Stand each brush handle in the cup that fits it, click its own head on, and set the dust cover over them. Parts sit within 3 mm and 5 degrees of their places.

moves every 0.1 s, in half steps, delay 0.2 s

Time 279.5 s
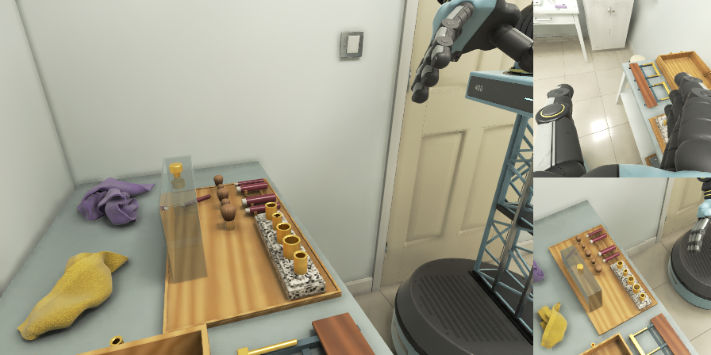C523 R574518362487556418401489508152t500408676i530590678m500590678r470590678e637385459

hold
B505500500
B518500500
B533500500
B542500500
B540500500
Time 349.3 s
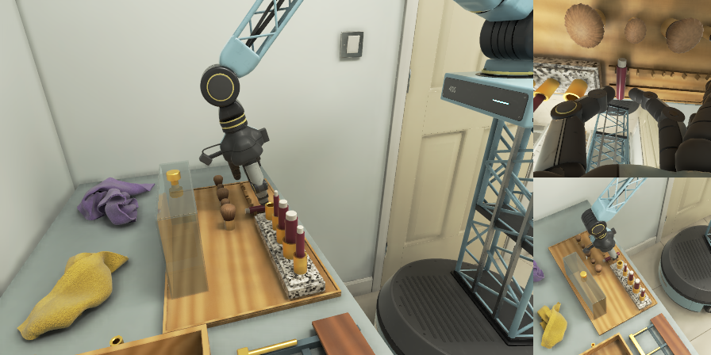C523 R488592426525597505471502596022t500476676i530624657m500522678r470625657e551444438

R500524500
R500520500
R502514501
R502508501
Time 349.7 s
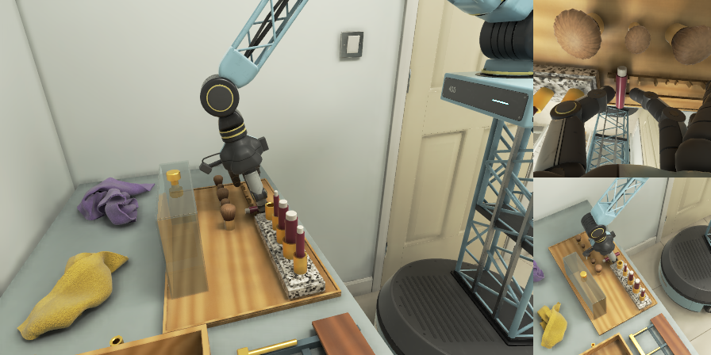C523 R488597426526597505471502596023t500476676i530624657m500522678r470625657e550448437

R500504500
hold
hold
R502502501t500502500m500499500
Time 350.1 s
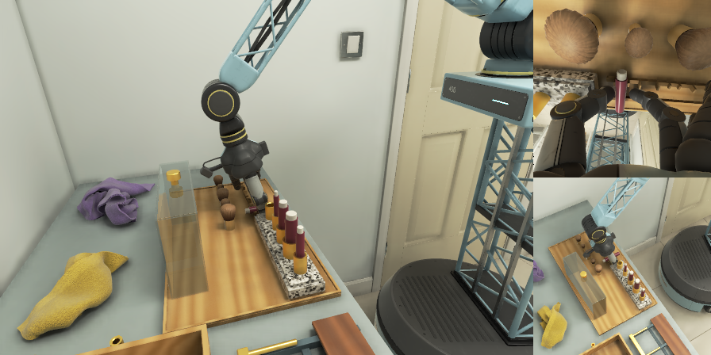C523 R488598426525597505471502596023t500476676i530624657m500522678r470625657e549449437

R502504501498500499500t500505500m500496500
hold
R502500501t500505500m500496500
Rt500499500m500495500
Rt500502499m500498499r500499501
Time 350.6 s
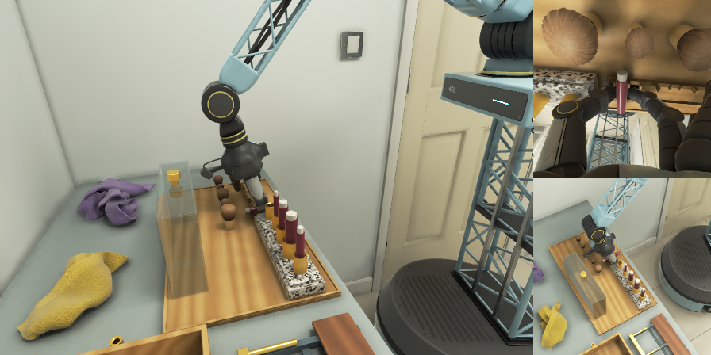C523 R488599426526596505471503596016t500479676i530624657m500519678r470625657e549449438

R500496500t500503499i500495504m500496498r500494505
R500478500t500505498i500493506m500496498r500493506
R501460498499502504500t500504499i500493506r500492506
R504454498496510519500i500494505r500492506
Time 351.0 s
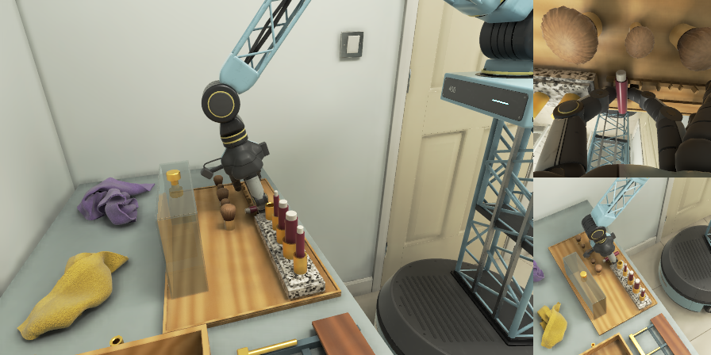C523 R488598426526596505471503596015t500480676i530622659m500518678r470622659e550448438

R509462494494516533500i500493505r500493505
R511470491493518541500i500494504
R512476486492518546500
R515476486490516549500
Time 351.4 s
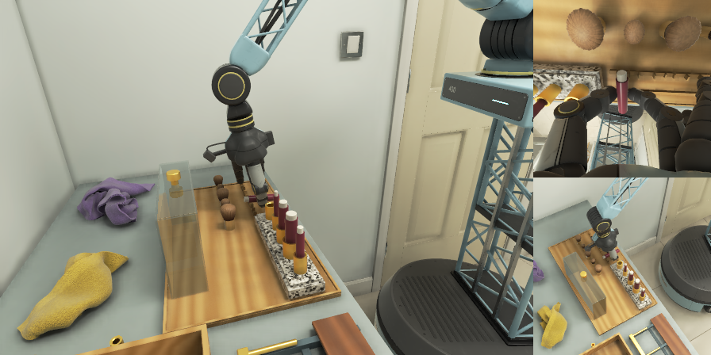C523 R489590425510599500479502598014t500481676i530614665m500518678r470613666e559433438

R517472483492510550500
R518470481494504551500
R518468478494500551500
R518468478493498549500
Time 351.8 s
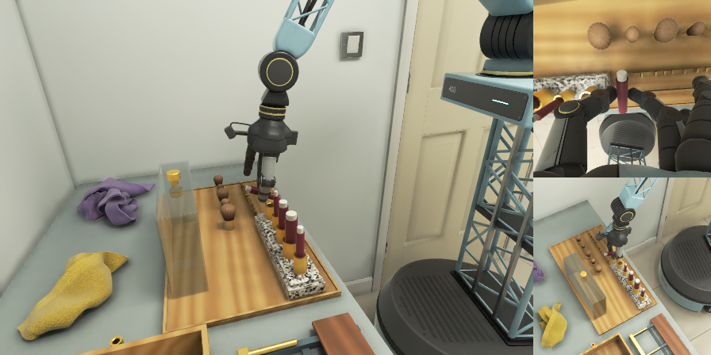C523 R491585422475597495487502599014t500481676i530611667m500518678r470612667e571419437

R516468477493498549500
R516470477494498547500e518492474
R515470479494496547500i500499501r500499501e511504464
R514472480492492546500e493516471
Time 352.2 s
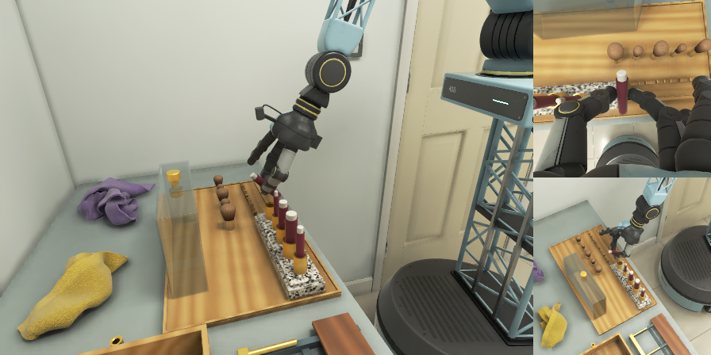C523 R494578418443581490486502599014t500481676i530611667m500518678r470612667e576414436

R511476484492488546500e478528480
R509478484490482546500e462542491
R509482487488474545500e446556504
R507488490486468541500e434566515
